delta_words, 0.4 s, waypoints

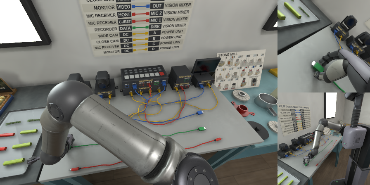R -351 625 245, -15 99 -2, -15 0 99, 26, tips 13 20 105, 20 59 106, 6 58 105, -8 34 55. Base. Head -49 45. Camera 641, 0 71 71, 100 0 0

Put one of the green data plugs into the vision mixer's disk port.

R left 1 down 3 near 1 tipaway 0 close 9t500505500i500494500m500495500r500500499 B500500500
